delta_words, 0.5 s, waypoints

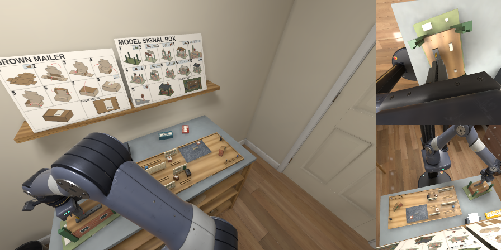R -439 627 229, 0 100 1, -65 0 76, 4. Base. Camera 755, 0 62 79, 100 0 0

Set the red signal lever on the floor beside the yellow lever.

R right 2 down 2 close 4 B500500500
